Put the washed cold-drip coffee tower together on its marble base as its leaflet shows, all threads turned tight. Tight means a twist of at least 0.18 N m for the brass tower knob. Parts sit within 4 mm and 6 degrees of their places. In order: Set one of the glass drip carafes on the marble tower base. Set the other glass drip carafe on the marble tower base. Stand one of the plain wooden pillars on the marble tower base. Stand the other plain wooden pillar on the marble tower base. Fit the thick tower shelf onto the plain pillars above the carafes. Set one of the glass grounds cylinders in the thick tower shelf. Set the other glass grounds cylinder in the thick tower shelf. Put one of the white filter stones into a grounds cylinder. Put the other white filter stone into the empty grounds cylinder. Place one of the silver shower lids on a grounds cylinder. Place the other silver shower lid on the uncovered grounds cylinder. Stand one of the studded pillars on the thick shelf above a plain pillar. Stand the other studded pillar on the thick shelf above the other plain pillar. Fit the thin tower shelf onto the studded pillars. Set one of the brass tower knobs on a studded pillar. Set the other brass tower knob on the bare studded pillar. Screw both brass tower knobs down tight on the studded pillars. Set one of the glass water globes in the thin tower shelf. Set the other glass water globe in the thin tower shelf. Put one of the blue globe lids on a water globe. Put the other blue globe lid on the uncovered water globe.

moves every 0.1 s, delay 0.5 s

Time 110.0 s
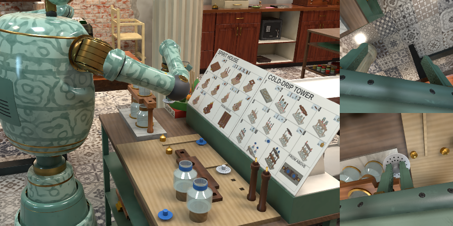C522 R500644650501600500533500406014e507609579 L373619721500600500405500530110e305578702

R467492539e469491538
R466494541e463492538
R468495539e461493535
R470495535
R474497531
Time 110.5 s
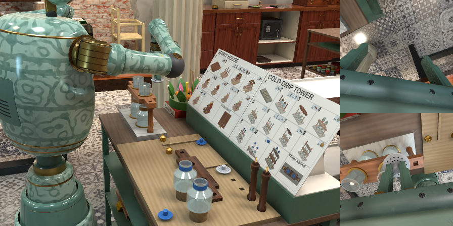C522 R486628668499600499533499406014e502594599 L373619721500600500404500530110e305578702

R479499526501500500500
R484503519
R490507512
R495507507
hold
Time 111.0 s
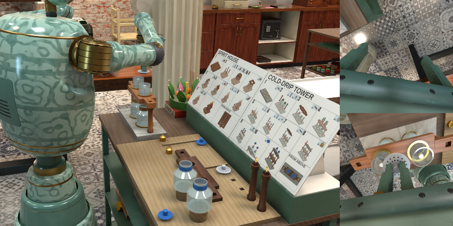C522 R469625691499600498533499406014e479587623 L373619721500600500404500530110e305578702

hold
hold
R500506499
R501513499
R501513500
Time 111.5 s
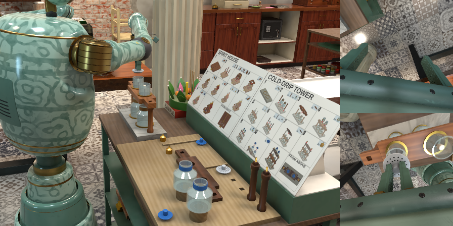C522 R464627698499600499533499406014e470586627 L373619721500600500405500530110e305578702

R501510500
R499508499
R500506499
R500505500
R500505500
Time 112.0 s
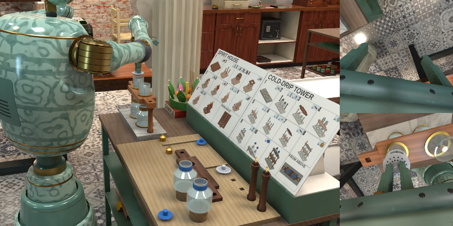C522 R464631697499600499533499406014e470587627 L373619721500600500404500530110e305578702

hold
R500501499
hold
hold
R500501499499500500513
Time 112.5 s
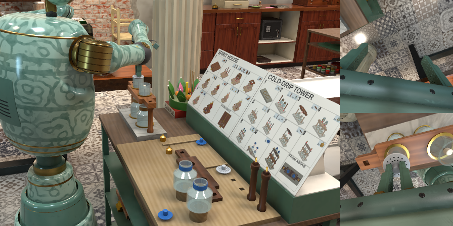C522 R464635698499600499533499406014e470590627 L373619721500600500404500530110e305578702

hold
hold
hold
R500494499
R500485499
R500480500
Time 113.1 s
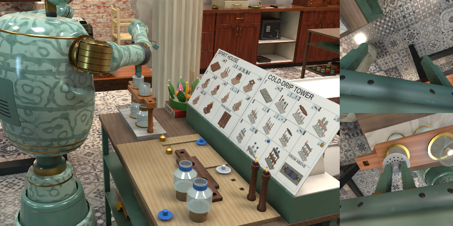C522 R464635697500600499533499406027e470590627 L373619721500600500404500530110e305578702

R500481500
R499487499
hold
hold
hold
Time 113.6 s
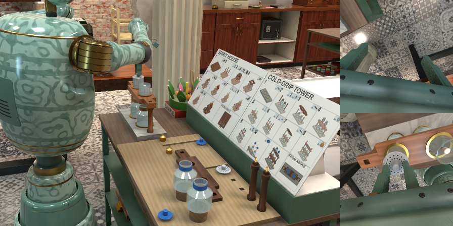C522 R465630697500600499533499406027e470587627 L373619721500600500404500530110e305578702

hold
hold
hold
R500500499
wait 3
B498497500
B492488500
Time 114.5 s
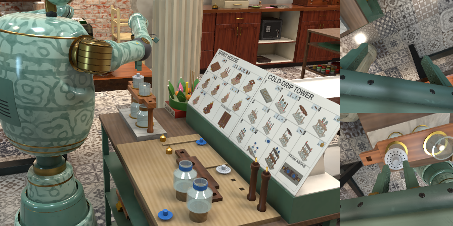C522 R464627697500600499533499406027e470586627 L373619721500600500404500530110e305578702

B485477499
B481469499
B481468499
B484474500
B491486500
hold
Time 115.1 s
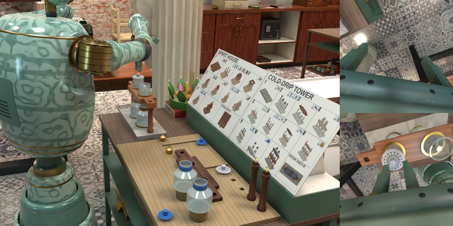C522 R465628694500600498533498406027e471586625 L373619718500600499404500530110e306578699

hold
R500500501
hold
hold
hold
